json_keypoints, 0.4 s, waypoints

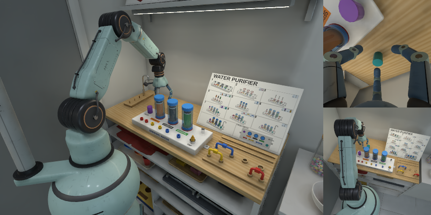R 415 -334 95, -6 -6 -100, 87 -49 -2, 70, tips 0 -43 146, 37 22 146, -37 22 147. Base. Camera -599 -226 591, 87 -9 -48, -13 -99 -5
{"arm": {"points": [422.6, -327.0, 214.7, 375.9, -312.5, 96.3, 454.8, -356.3, 94.1], "thumb": [0.0, -43.2, 146.4], "index": [37.2, 21.8, 146.4], "middle": [-37.3, 21.7, 146.7]}, "base": [0.0, 0.0, 0.000]}

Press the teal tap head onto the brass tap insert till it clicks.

{"arm": {"points": [414.5, -378.2, 204.2, 368.8, -383.8, 84.4, 459.5, -376.6, 84.1], "thumb": [0.0, -43.4, 146.2], "index": [37.4, 21.9, 146.4], "middle": [-37.3, 22.8, 146.4]}, "base": [0.2, 0.0, 0.000]}
